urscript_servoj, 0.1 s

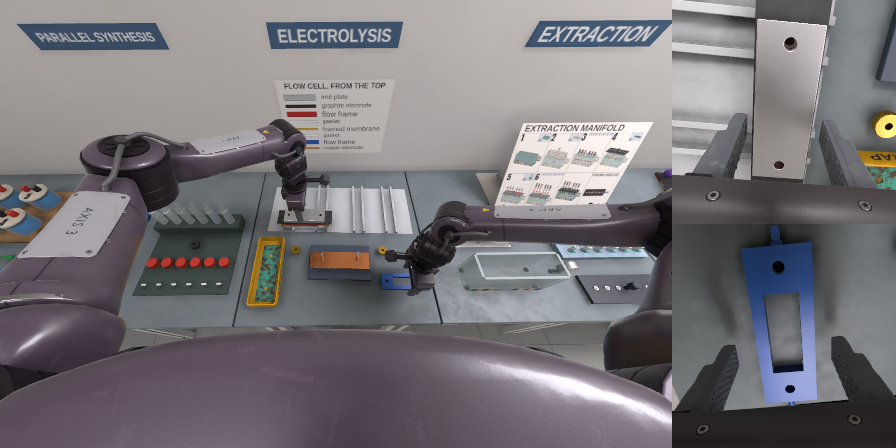R joints 84 53 -122 115 -58 -18 60, 350 -222 887, 0 0 -100, 100 -2 0, 74. L joints 83 17 -106 62 -70 2 46, 571 117 931, 0 0 -100, -100 1 0, 57. Torso joints 849. Base. Head 0 57. Camera 127 -1 1546, 54 0 -84, 0 -100 0
servoj([1.4685, 0.9217, -2.1236, 2.0127, -1.0059, -0.3143, 1.0401]) # right
rq_move(84) # right
servoj([1.4508, 0.2979, -1.8528, 1.0843, -1.2290, 0.0403, 0.7960]) # left
rq_move(123) # left
set_torso([0.849])
set_base([0.000, 0.000, 0.0000])
set_head([0.0014, 0.9994])

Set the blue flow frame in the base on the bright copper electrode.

servoj([1.4674, 0.9217, -2.1233, 2.0073, -1.0039, -0.3111, 1.0352]) # right
rq_move(94) # right
set_head([0.0024, 0.9970])
